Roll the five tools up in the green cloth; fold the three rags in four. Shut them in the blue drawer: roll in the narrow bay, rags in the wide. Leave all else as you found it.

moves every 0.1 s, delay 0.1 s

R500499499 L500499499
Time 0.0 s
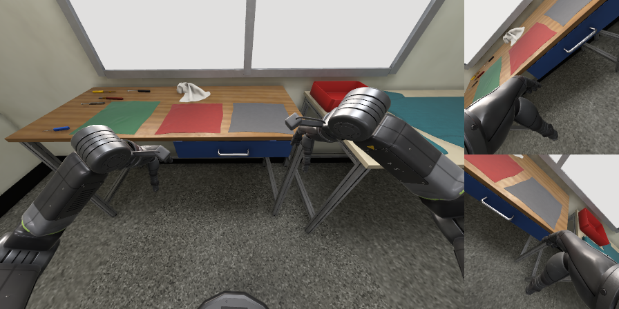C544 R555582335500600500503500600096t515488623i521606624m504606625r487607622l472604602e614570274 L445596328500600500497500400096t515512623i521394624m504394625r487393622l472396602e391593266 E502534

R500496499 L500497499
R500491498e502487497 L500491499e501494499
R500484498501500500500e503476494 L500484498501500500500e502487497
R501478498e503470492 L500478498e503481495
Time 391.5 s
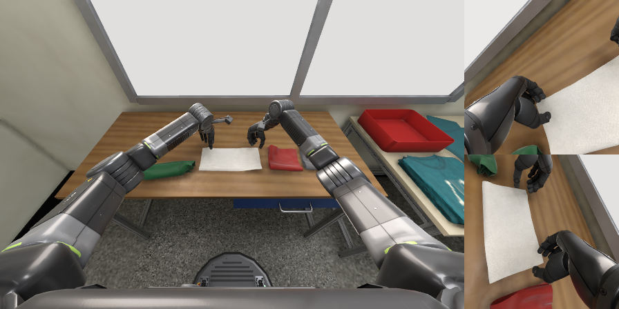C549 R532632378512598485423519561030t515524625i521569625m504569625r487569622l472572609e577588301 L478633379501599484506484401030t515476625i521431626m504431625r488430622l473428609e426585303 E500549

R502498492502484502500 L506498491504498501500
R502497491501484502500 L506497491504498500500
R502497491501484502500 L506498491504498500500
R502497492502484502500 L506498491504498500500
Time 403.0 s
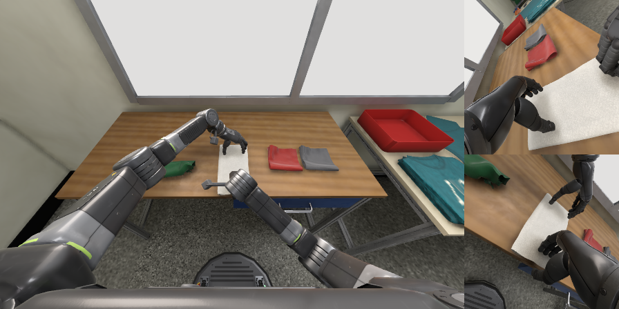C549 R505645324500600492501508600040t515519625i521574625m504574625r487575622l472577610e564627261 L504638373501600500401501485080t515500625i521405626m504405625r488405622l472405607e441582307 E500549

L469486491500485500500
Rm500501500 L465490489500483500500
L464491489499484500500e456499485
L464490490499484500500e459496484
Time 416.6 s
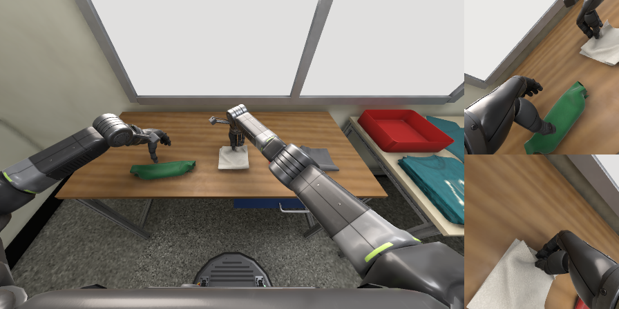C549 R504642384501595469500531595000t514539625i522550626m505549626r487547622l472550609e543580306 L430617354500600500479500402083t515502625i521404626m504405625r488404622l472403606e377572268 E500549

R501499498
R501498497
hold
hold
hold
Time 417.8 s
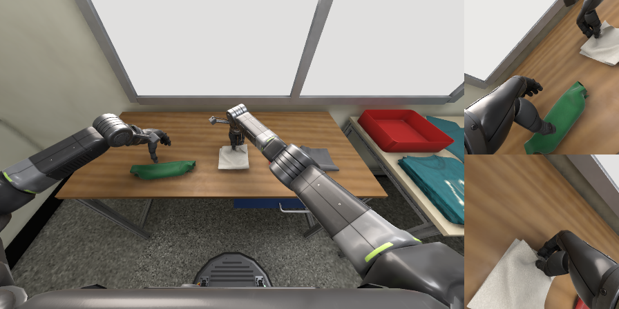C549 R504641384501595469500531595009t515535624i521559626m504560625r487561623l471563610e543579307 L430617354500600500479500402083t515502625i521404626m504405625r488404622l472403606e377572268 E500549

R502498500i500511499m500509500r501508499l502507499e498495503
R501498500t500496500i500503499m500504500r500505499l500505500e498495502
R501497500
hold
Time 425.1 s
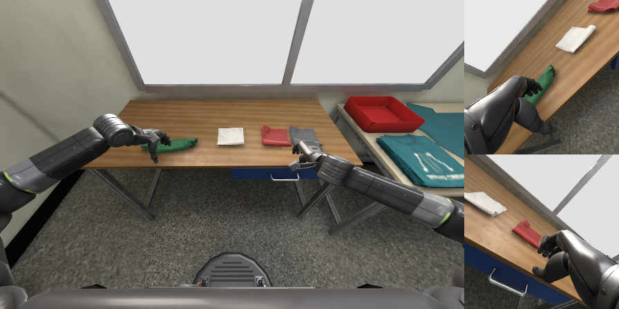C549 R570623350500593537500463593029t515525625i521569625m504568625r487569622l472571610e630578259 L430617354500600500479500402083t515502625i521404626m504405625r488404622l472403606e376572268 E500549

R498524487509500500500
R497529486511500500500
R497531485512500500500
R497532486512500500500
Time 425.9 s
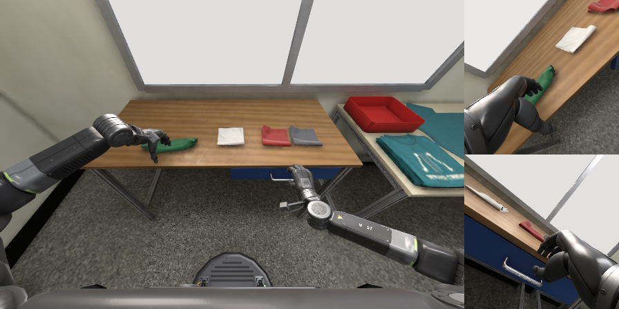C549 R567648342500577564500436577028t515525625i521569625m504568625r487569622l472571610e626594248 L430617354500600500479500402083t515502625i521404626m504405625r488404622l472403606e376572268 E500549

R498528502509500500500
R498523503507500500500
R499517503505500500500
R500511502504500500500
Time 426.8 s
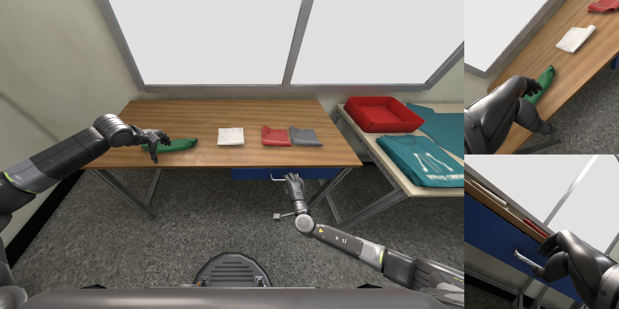C549 R567661344499567574500426567028t515525625i521569625m504568625r487569622l472571610e616607246 L430617354500600500479500402083t515502625i521404626m504405625r488404622l472403606e376572268 E500549

R500504504
R500507506500500499500
R500509507
R500509508
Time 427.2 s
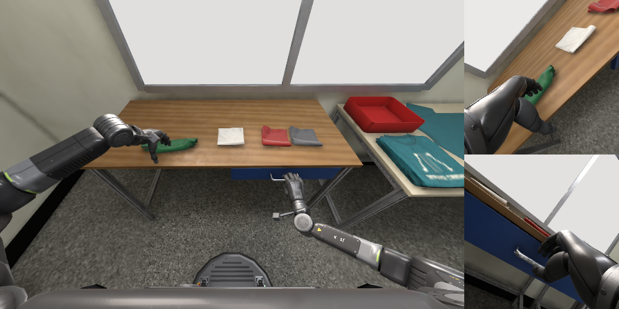C549 R567663345500567574500426567028t515525625i521569625m504568625r487569622l472571610e615608247 L430617354500600500479500402083t515502625i521404626m504405625r488404622l472403606e376572268 E500549

R500509509
R500509509
R500508509
R501507508
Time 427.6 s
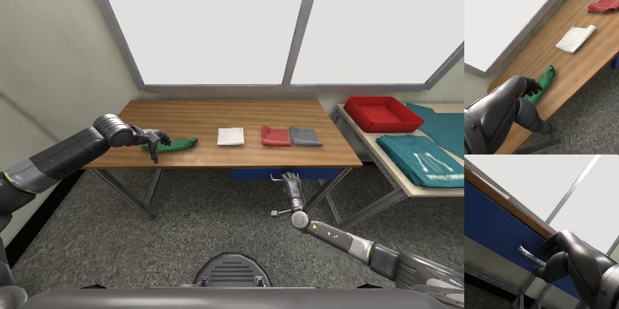C549 R566667349500567574499426567028t515525625i521569625m504568625r487569622l472571610e611610249 L430617354500600500479500402083t515502625i521404626m504405625r488404622l472403606e376572268 E500549

R500505506
hold
hold
hold
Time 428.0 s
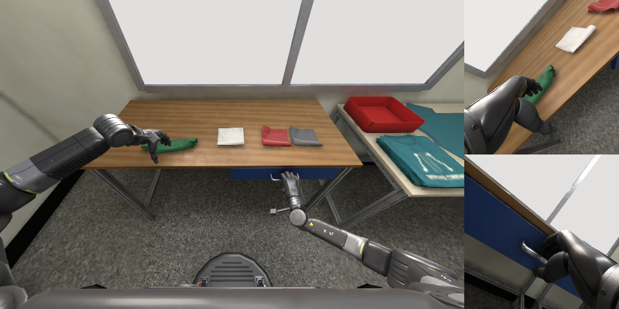C549 R566670352500567574499426567028t515525625i521569625m504568625r487569622l472571610e609612251 L430617354500600500479500402083t515502625i521404626m504405625r488404622l472403606e376572268 E500549

Rt500505500i500496500m500495500r500495500l500494500
hold
Rt500505500i500496500m500495500r500495500l500494500
Rt500505500i500496500m500495500r500495500l501494500
Rt500504500i500496500m500495500r500495500l501494500
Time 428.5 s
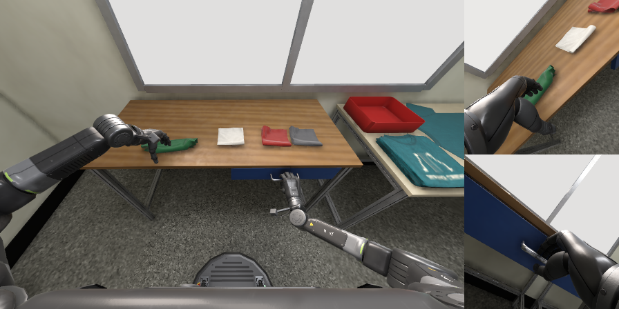C549 R566670352500567574499426567018t515530625i521564625m504563625r487564622l472565610e609612251 L430617354500600500479500402083t515502625i521404626m504405625r488404622l472403606e376572268 E500549

Rt500505500i500496500m500495500r500495500l500494500
Rt500505500i500496500m500499500r501500500l500494499
Rt499505500i500496501l500494500
Rt499505500i500496500l500495500
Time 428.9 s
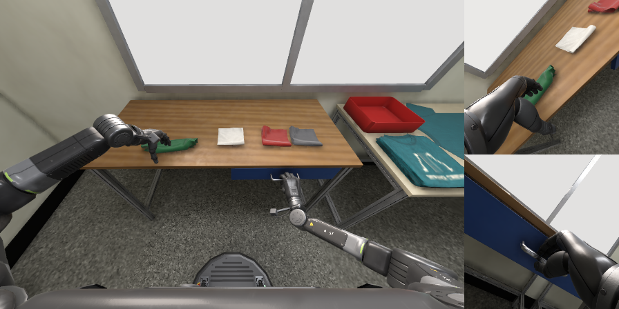C549 R567670352500567574499426567009t516536625i521560625m504560626r487561622l472557609e609612251 L430617354500600500479500402083t515502625i521404626m504405625r488404622l472403606e377572268 E500549

Rt500505500i500501500
Rt501506498i500495498m500497499r500499499l500499499
Rt502519492i499488496m500493497r500497499
Rt504530485i499481493m501490496r500496499
Rt504533482i499480491m501490495r500496499l501497499
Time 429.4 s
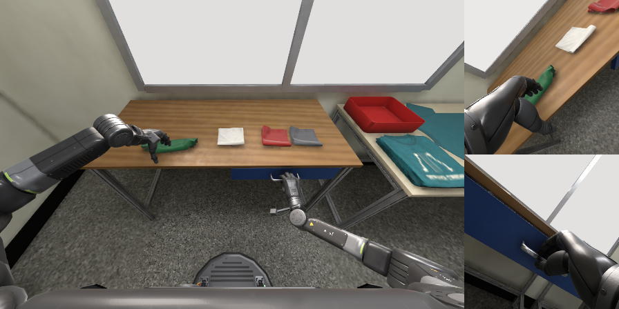C549 R567670352500567574499426567003t515540624i521558626m504559625r488561621l472555609e609612251 L430617354500600500479500402083t515502625i521404626m504405625r488404622l472403606e377572268 E500549

Rt504532483i498481492r500496499
hold
Rm500491496r500496499
Ri500481492
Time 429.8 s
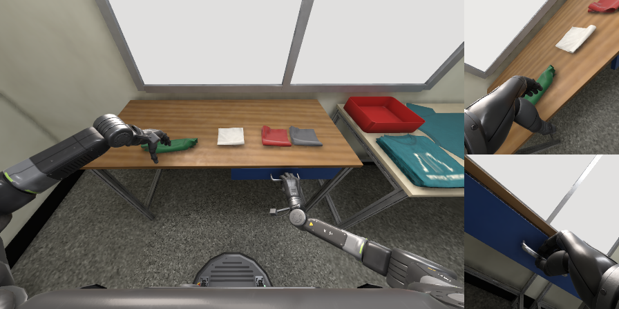C549 R567670352501567574499426567001t515541624i520557625m504558625r488560621l472556610e609612251 L430617354500600500479500402083t515502625i521404626m504405625r488404622l472403606e376572268 E500549

hold
hold
Rt504530484r501495498
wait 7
R501498497
R501498495
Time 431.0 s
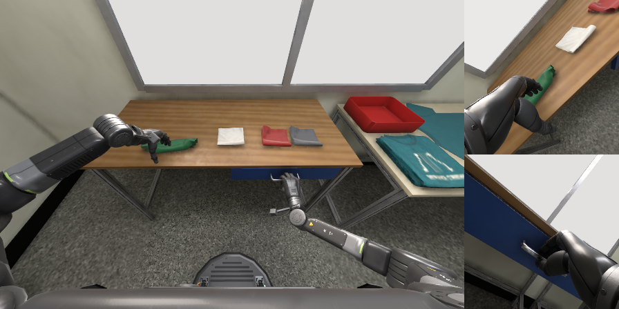C549 R567670352501567574498426567001t515541624i520557625m504558625r488560621l472556610e609612251 L430617354500600500479500402083t515502625i521404626m504405625r488404622l472403606e377572268 E500549

R500498494
R500498493t503530485
R501498493
R501498493
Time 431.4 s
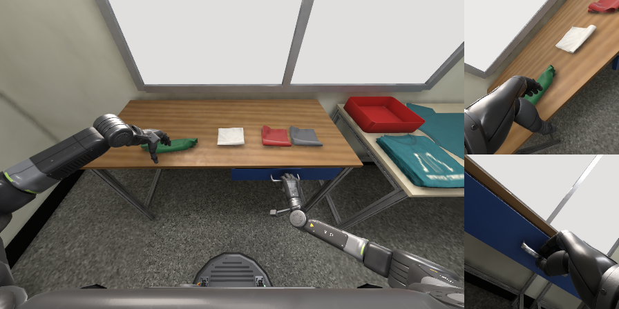C549 R567670350501567574498426567001t515541624i520557625m504558625r488560621l472556610e610611250 L430617354500600500479500402083t515502625i521404626m504405625r488404622l472403606e376572268 E500549

R500499493
R500499492e504497499
R501498492
R501498493
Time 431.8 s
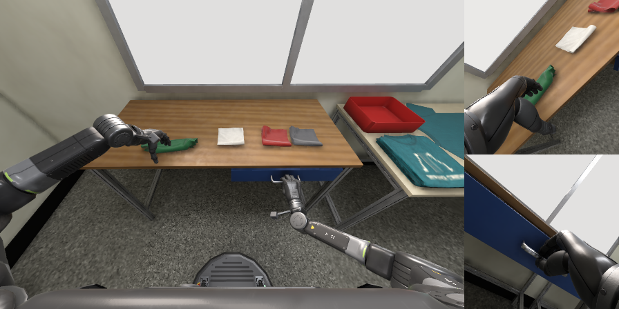C549 R567670349501567574498426567001t515541624i520557625m504558625r488560621l472556610e611611250 L430617354500600500479500402083t515502625i521404626m504405625r488404622l472403606e377572268 E500549

R500499494
hold
hold
Rt502529485
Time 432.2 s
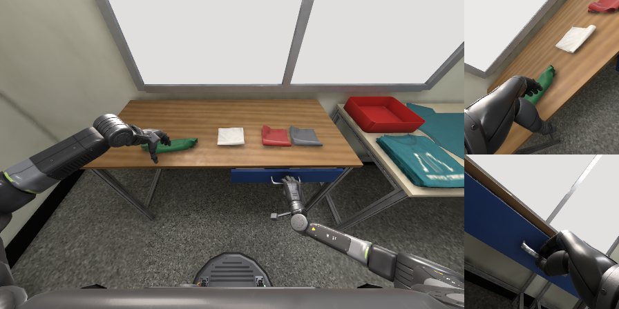C549 R567670347501567574498426567001t515541624i520557625m504558625r488560621l472556610e611611249 L430617354500600500479500402083t515502625i521404626m504405625r488404622l472403606e377572268 E500549

hold
R501499496t504531483r500496499l501497499
R501498494
R500498491
R500498488
R501498485
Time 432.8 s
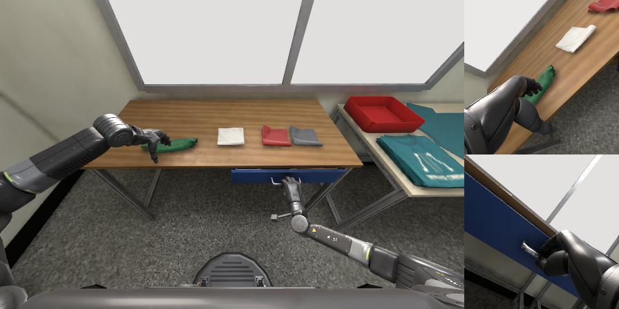C549 R567670346501567574499426567001t515541623i520557626m504558625r487560622l472557610e612610248 L430617354500600500479500402083t515502625i521404626m504405625r488404622l472403606e377572268 E500549

R501498482
R500498480500500501500
R500498480
R500498480
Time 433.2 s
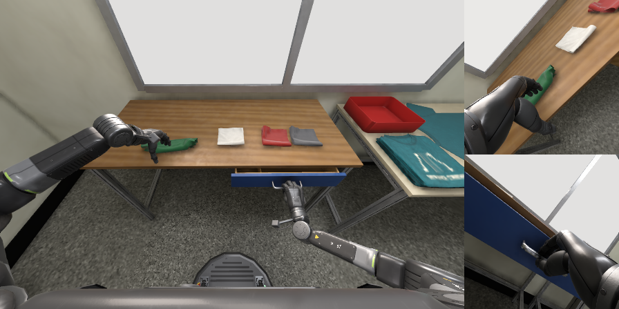C549 R567670338501567574498426567001t515541623i520557626m504558625r487560622l472557609e614609244 L430617354500600500479500402083t515502625i521404626m504405625r488404622l472403606e376572268 E500549

R500498479
R500498479
R500498480
R500498480
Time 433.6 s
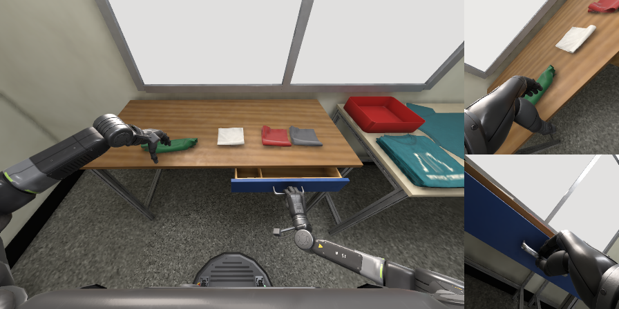C549 R567670332501567574498426567001t515541623i520557626m504558625r487560622l472557609e616608241 L430617354500600500479500402083t515502625i521404626m504405625r488404622l472403606e376572268 E500549

R500498480
R500498479
R500498480
R500498480500500501500
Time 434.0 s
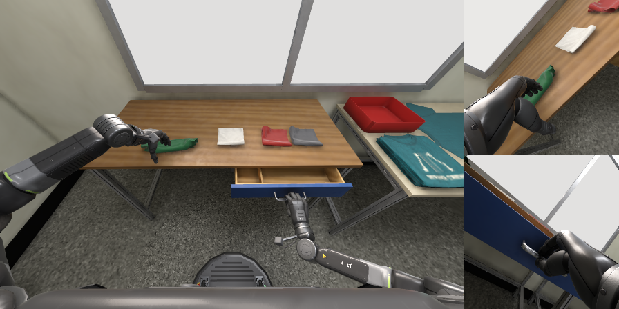C549 R567670323501567574498426567001t515541623i520557626m504558625r487560622l472557609e618607236 L430617354500600500479500402083t515502625i521404626m504405625r488404622l472403606e376572268 E500549

R500498480
R500498480
R500498480501500501500
R500498480
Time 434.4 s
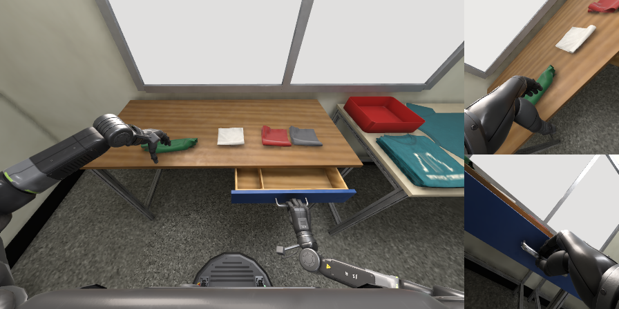C549 R567670316501567574498426567001t515542623i520557626m504558625r487560622l472556609e619606232 L430617354500600500479500402083t515502625i521404626m504405625r488404622l472403606e376572268 E500549

R500498480
R500498480
R500498480
R500498480
